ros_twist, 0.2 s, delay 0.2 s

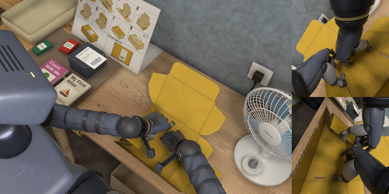R 471 -104 16, 17 -5 -98, 33 94 1, 46, tips 11 6 123, 15 90 124, 6 44 75, -10 40 66, -21 39 60. L 481 -37 55, 18 11 -98, -93 34 -13, 33, tips 16 -14 109, 15 -80 111, 6 -44 74, -10 -40 66, -21 -39 60. Base. Camera -30 -393 1116, 46 38 -80, 64 -77 1

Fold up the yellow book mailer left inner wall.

right_twist: {linear: {x: 0.000, y: 0.000, z: 0.000}, angular: {x: 0.00, y: 0.00, z: 0.00}}
right_gripper: {position: 0.031}
right_thumb: {thumb_x: 0.000, thumb_y: 0.000, thumb_z: 0.000}
right_index: {index_x: 0.000, index_y: 0.000, index_z: 0.000}
right_middle: {middle_x: 0.000, middle_y: 0.000, middle_z: 0.000}
right_ring: {ring_x: 0.000, ring_y: 0.000, ring_z: 0.000}
right_little: {little_x: 0.000, little_y: 0.000, little_z: 0.000}
left_twist: {linear: {x: 0.002, y: 0.073, z: 0.209}, angular: {x: 0.00, y: 0.00, z: 0.00}}
left_gripper: {position: 0.035}
left_thumb: {thumb_x: 0.001, thumb_y: 0.005, thumb_z: 0.004}
left_index: {index_x: 0.000, index_y: 0.000, index_z: 0.000}
left_middle: {middle_x: 0.000, middle_y: 0.000, middle_z: 0.000}
left_ring: {ring_x: 0.000, ring_y: 0.000, ring_z: 0.000}
left_little: {little_x: 0.000, little_y: 0.000, little_z: 0.000}
cmd_vel: {linear: {x: 0.000, y: 0.000}, angular: {z: 0.00}}
